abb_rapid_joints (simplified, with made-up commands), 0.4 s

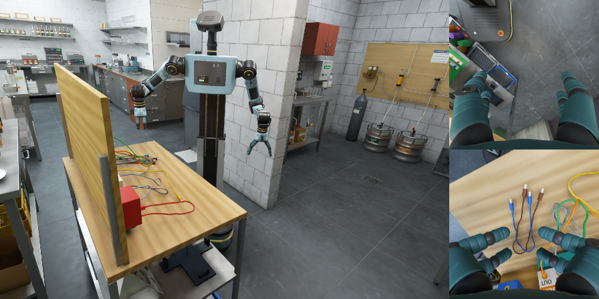R joints -28 48 19 128 53 -100 -3, 302 -378 1062, -1 1 -100, 93 36 0, 36, tips 19 -26 111, 19 26 110, -19 26 111, -19 -26 111. L joints -29 14 14 122 19 -96 -94, 269 338 954, 0 0 -100, 0 100 0, 112, tips 19 66 131, 19 -66 131, -19 -66 131, -19 66 131. Torso joints 927. Base. Camera 1655 188 1540, -92 -4 -39, -7 100 5
T_ROB_R: MoveAbsJ [-28.3,48.3,18.7,128.0,52.6,-100.4,-3.5], v10, fine, tool0;
T_ROB_R: g_MoveTo 36.1;
T_ROB_R: Set_thumb [18.6,-26.2,110.6];
T_ROB_R: Set_index [18.6,26.1,110.4];
T_ROB_R: Set_middle [-18.6,26.3,110.5];
T_ROB_R: Set_ring [-18.6,-26.4,110.6];
T_ROB_L: MoveAbsJ [-28.8,14.3,13.7,121.9,18.9,-95.5,-93.7], v10, fine, tool0;
T_ROB_L: g_MoveTo 111.7;
T_ROB_L: Set_thumb [18.6,66.0,131.1];
T_ROB_L: Set_index [18.6,-66.1,131.1];
T_ROB_L: Set_middle [-18.6,-66.1,131.1];
T_ROB_L: Set_ring [-18.6,66.0,131.1];
Set_torso [927.0];
Set_base [0.0,0.0,0.0];

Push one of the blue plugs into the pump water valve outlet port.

T_ROB_R: MoveAbsJ [-27.9,48.4,18.3,127.9,52.6,-100.5,-3.3], v60, fine, tool0;
T_ROB_R: g_MoveTo 35.9;
T_ROB_R: Set_thumb [18.6,-26.2,110.5];
T_ROB_R: Set_index [18.6,26.5,110.3];
T_ROB_R: Set_middle [-18.6,26.9,110.1];
T_ROB_R: Set_ring [-18.6,-26.8,110.7];
T_ROB_L: MoveAbsJ [-28.6,14.4,13.7,121.7,19.0,-95.6,-93.8], v60, fine, tool0;
T_ROB_L: Set_thumb [18.6,66.1,131.0];
T_ROB_L: Set_ring [-18.6,66.1,131.0];
Set_base [-16.9,-15.5,0.0];
